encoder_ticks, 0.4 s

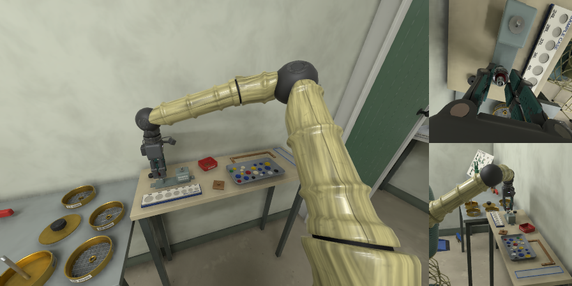R joints 130 26 59 105 -57 -72 -19, 684 -12 73, 1 0 -100, -99 12 -1, 30. Torso joints 436. Camera 134 -36 465, 82 -35 -46, -39 -92 0
3526,2338,2720,3241,1395,1227,1836,30,436

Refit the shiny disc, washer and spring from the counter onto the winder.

3519,2338,2717,3245,1387,1236,1841,23,437
